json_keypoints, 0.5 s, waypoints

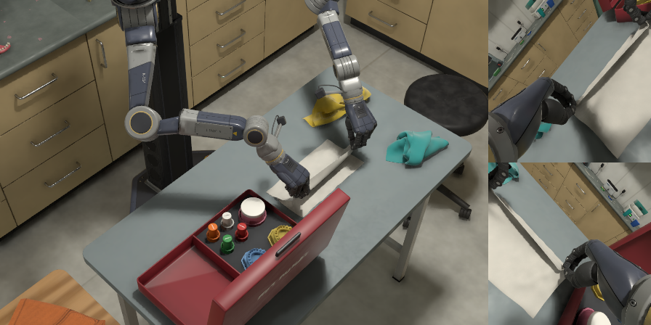R 597 -134 869, 3 2 -100, 97 25 3, 0, tips 16 45 121, 23 56 124, 6 55 123, -10 43 56, -22 42 51. L 612 131 867, 2 -2 -100, -92 38 -2, 0, tips 18 -46 121, 23 -55 123, 6 -47 124, -10 -43 56, -22 -42 51. Base. Camera 1310 -1147 2353, -45 50 -74, 74 67 0
{"right": {"points": [594.0, -135.8, 988.5, 587.5, -136.2, 868.2, 606.9, -131.3, 868.8], "thumb": [16.2, 44.8, 121.3], "index": [22.9, 56.2, 124.0], "middle": [6.3, 55.1, 123.2], "ring": [-10.0, 42.7, 55.8], "little": [-21.9, 41.9, 50.8]}, "left": {"points": [610.4, 133.2, 987.1, 603.2, 135.2, 866.9, 621.6, 127.5, 867.4], "thumb": [17.9, -45.7, 121.4], "index": [23.4, -54.6, 123.5], "middle": [6.1, -47.1, 123.9], "ring": [-9.9, -43.4, 55.8], "little": [-21.7, -41.7, 51.0]}, "base": [0.0, 0.0, 0.000]}

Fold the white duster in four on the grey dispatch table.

{"right": {"points": [597.8, -135.1, 991.5, 588.2, -136.1, 871.5, 608.0, -133.3, 871.5], "thumb": [16.5, 49.5, 119.4], "index": [22.9, 53.9, 123.0], "middle": [6.1, 52.6, 121.9], "ring": [-10.2, 42.9, 55.5], "little": [-21.4, 41.2, 51.1]}, "left": {"points": [613.9, 132.1, 990.7, 603.5, 134.6, 870.8, 622.8, 129.3, 870.7], "thumb": [16.3, -51.2, 119.8], "index": [22.8, -53.2, 123.3], "middle": [5.6, -43.0, 121.6], "ring": [-10.0, -43.7, 55.5], "little": [-21.1, -40.8, 51.6]}, "base": [0.0, 0.1, 0.000]}
